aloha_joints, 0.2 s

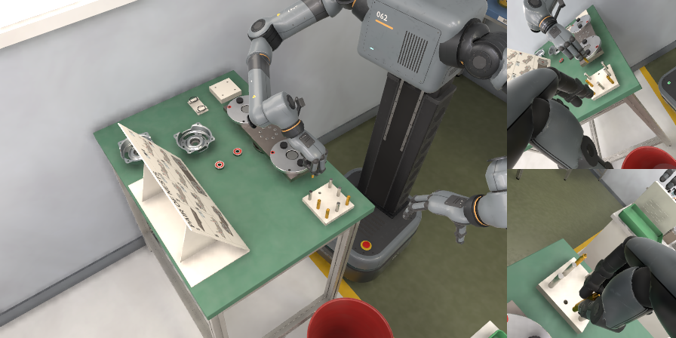R joints 42 45 -52 94 -86 62 122, 450 7 111, 0 8 -100, -13 99 7, 1, tips 17 37 123, 24 54 124, 6 54 124, -13 40 62. L joints 7 78 7 106 118 -93 -67, 449 381 242, 0 0 -100, 0 100 0, 96, tips 17 13 122, 29 -106 123, 6 -107 125, -18 -107 121. Torso joints 739. Base. Camera 1110 502 1124, -41 -47 -78, -74 68 -3
[0.118, 1.367, 0.119, 1.846, 2.051, -1.620, -1.173, 1.00, 0.017, 0.013, 0.122, 0.029, -0.106, 0.123, 0.006, -0.107, 0.125, -0.018, -0.107, 0.121, 0.730, 0.780, -0.912, 1.643, -1.507, 1.074, 2.132, 0.01, 0.017, 0.037, 0.123, 0.024, 0.054, 0.124, 0.006, 0.054, 0.124, -0.013, 0.040, 0.062, 0.739, 0.000, 0.000, 0.000]

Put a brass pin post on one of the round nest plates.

[0.117, 1.367, 0.119, 1.846, 2.051, -1.620, -1.173, 1.00, 0.017, 0.013, 0.122, 0.029, -0.106, 0.123, 0.006, -0.107, 0.125, -0.018, -0.107, 0.121, 0.689, 0.894, -0.848, 1.685, -1.422, 1.125, 2.061, 0.00, 0.018, 0.045, 0.121, 0.024, 0.049, 0.123, 0.006, 0.049, 0.122, -0.013, 0.040, 0.060, 0.739, 0.000, 0.000, 0.000]
